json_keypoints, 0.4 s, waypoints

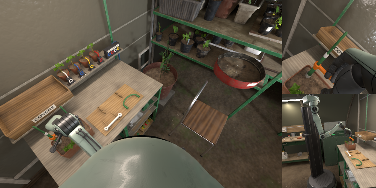R 344 428 221, 3 7 -100, 42 91 8, 26, tips 19 33 148, 28 79 150, 5 79 149, -16 79 145. Base. Camera 103 2 929, 58 1 -81, 1 -100 0
{"arm": {"points": [340.1, 419.6, 340.4, 334.2, 407.2, 219.0, 353.4, 449.1, 222.6], "thumb": [19.1, 33.4, 148.4], "index": [27.5, 78.5, 149.8], "middle": [4.6, 78.9, 149.5], "ring": [-16.4, 79.0, 145.3]}, "base": [0.0, 0.0, 0.000]}

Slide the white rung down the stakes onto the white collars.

{"arm": {"points": [359.3, 338.3, 318.2, 353.6, 325.4, 196.8, 373.9, 367.2, 200.4], "thumb": [19.0, 33.4, 148.4], "index": [27.6, 78.4, 149.8], "ring": [-16.6, 78.8, 145.3]}}
